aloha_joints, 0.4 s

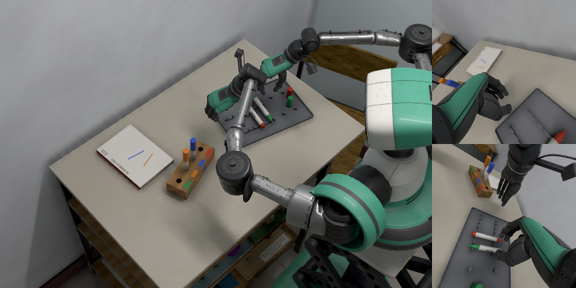R joints 102 55 -93 101 98 -50 -12, 553 -125 125, 2 3 -100, 57 82 4, 28, tips 15 26 124, 23 68 126, 6 68 125, -10 40 66, -22 40 59. L joints 90 18 -78 80 48 -100 117, 617 45 111, 9 -23 -97, -56 -82 14, 20, tips 15 -30 124, 21 -64 125, 4 -64 126, -13 -65 122, -27 -67 109. Torso joints 205. Base. Camera -145 918 1486, 39 -44 -80, -72 -69 3
[1.577, 0.309, -1.369, 1.400, 0.840, -1.745, 2.034, 0.20, 0.015, -0.030, 0.124, 0.021, -0.064, 0.125, 0.004, -0.064, 0.126, -0.013, -0.065, 0.122, -0.027, -0.067, 0.109, 1.779, 0.952, -1.625, 1.761, 1.715, -0.866, -0.206, 0.29, 0.015, 0.026, 0.124, 0.023, 0.068, 0.126, 0.006, 0.068, 0.125, -0.010, 0.040, 0.066, -0.022, 0.040, 0.059, 0.205, 0.000, 0.000, 0.000]

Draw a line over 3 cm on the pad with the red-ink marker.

[1.620, -0.069, -1.441, 1.082, 0.891, -1.878, 2.219, 0.20, 0.015, -0.029, 0.124, 0.021, -0.064, 0.126, 0.004, -0.064, 0.125, -0.013, -0.065, 0.122, -0.027, -0.067, 0.109, 1.712, 1.138, -1.610, 1.715, 1.846, -0.895, -0.491, 0.29, 0.015, 0.026, 0.125, 0.023, 0.068, 0.126, 0.006, 0.068, 0.126, -0.010, 0.040, 0.065, -0.022, 0.040, 0.059, 0.205, 0.000, 0.000, 0.000]
